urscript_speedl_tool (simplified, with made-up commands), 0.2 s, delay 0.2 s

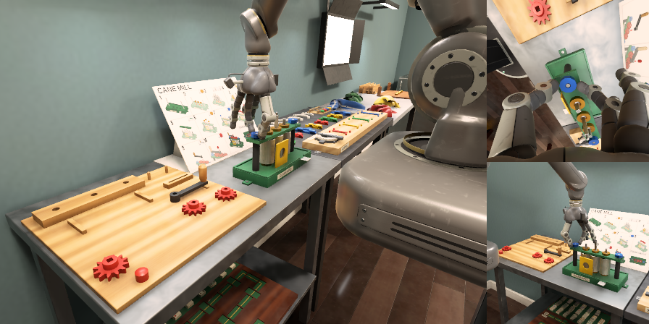R 39 223 821, 0 100 1, -48 0 88, 33, tips 0 -29 176, 30 94 176, 0 27 178, -30 98 175. Base. Camera 384, 0 37 93, 100 0 0

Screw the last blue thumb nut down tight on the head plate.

speedl(in_tool([-0.001, -0.001, -0.001, 0.00, 0.00, -1.87]), a=5)
rq_move(197)
set_thumb([0.000, 0.000, 0.000])
set_index([0.000, 0.040, -0.018])
set_middle([0.000, 0.000, 0.000])
set_ring([0.000, 0.035, -0.018])
set_base([0.000, 0.000, 0.00])
